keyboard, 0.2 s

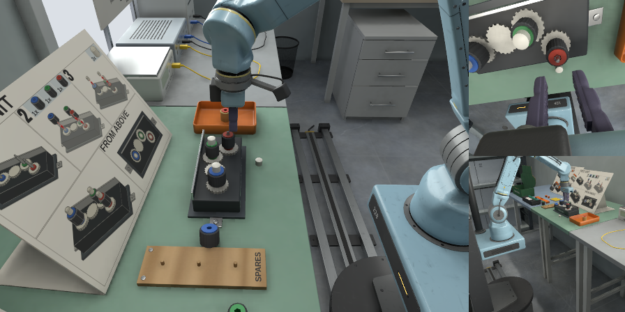R -6 372 546, -1 100 0, 3 0 100, 28. Camera 491, -1 64 77, 100 1 0

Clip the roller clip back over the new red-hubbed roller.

> d24 f26 w1 x2
